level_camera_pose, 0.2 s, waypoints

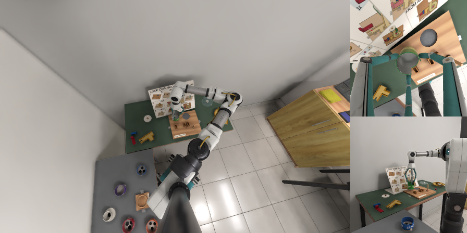R 3 927 467, 0 100 0, 63 1 -77, 66, tips 0 -39 199, 34 20 199, -34 20 199. Base. Head -48 64. Camera 1048, 0 90 43, 100 0 0
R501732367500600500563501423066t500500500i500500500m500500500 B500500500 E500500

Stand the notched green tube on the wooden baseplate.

R512732370500600500546500411050t500509499i488493498m510494498 E501500
